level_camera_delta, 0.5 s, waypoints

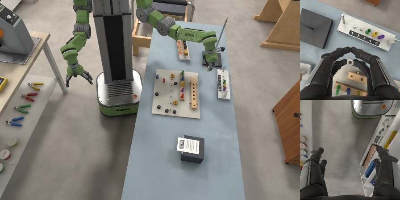R -397 1081 891, 0 100 0, 98 0 18, 126, tips 18 -74 147, 18 74 147, -18 74 147, -18 -74 147. L 454 1019 1009, 33 94 7, 21 0 -98, 0, tips 18 7 146, 18 -5 146, -18 -14 147, -18 15 147. Base. Camera 1143, 4 82 58, 100 -5 0

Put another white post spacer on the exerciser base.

R500500500i500500500m500500500r500500500 L643483551500497499500t500498499i500504499m500506499r500494498 B500500500
